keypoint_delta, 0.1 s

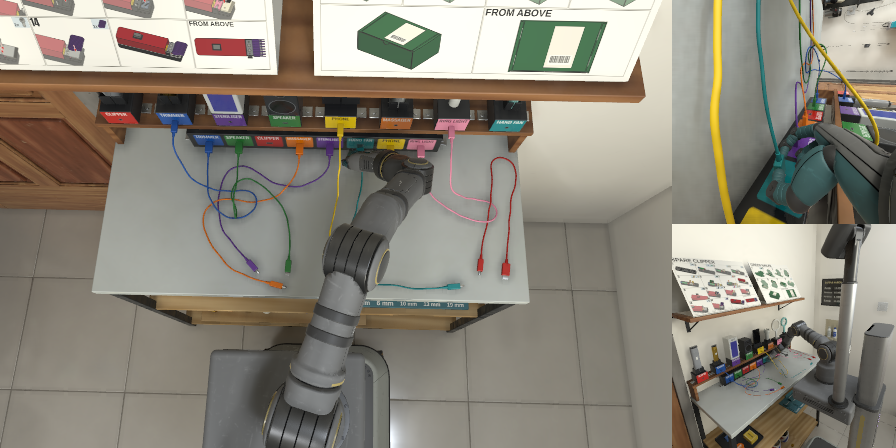R 53 1115 513, 2 72 69, -100 3 -1, 5, tips 15 27 90, 21 51 92, 6 38 52. Base. Camera 1145, 0 96 29, 100 0 0

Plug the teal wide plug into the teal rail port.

R499500501494501499505500499t502520489i498483489m500500500 B500500500
